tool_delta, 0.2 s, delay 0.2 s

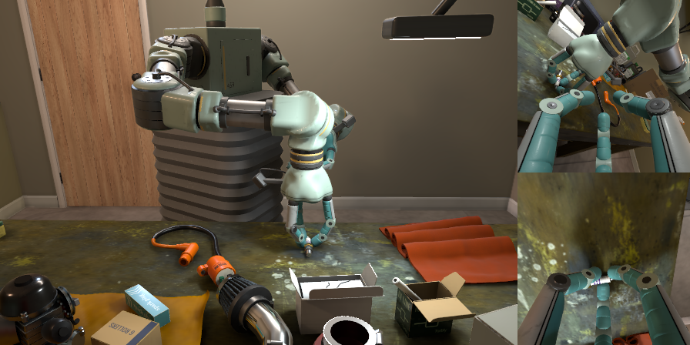R 83 364 672, 1 100 0, 69 -1 72, 13, tips 0 -12 146, 13 7 147, -15 8 147. L 86 245 793, -47 17 -87, -20 -98 -8, 29, tips 0 23 147, 20 -11 146, -20 -11 146. Camera 1240, -1 32 95, 100 2 0

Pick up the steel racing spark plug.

R500499496500500500487t500514492i482490488m521488487 L500500500500500500501i500500500m500500500
